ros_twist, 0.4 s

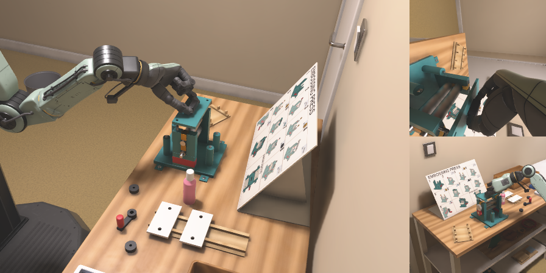R 649 191 190, 82 0 -57, -1 100 0, 23, tips 21 27 149, 21 84 150, 8 54 76, -13 52 67. Camera 938 -666 774, -22 76 -61, 95 31 5

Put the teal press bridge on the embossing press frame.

twist: {linear: {x: 0.002, y: 0.000, z: -0.017}, angular: {x: 0.00, y: -0.03, z: 0.02}}
gripper: {position: 0.008}
thumb: {thumb_x: 0.000, thumb_y: 0.000, thumb_z: 0.000}
index: {index_x: 0.000, index_y: 0.000, index_z: 0.000}
middle: {middle_x: 0.000, middle_y: 0.000, middle_z: 0.000}
ring: {ring_x: 0.000, ring_y: 0.000, ring_z: 0.000}
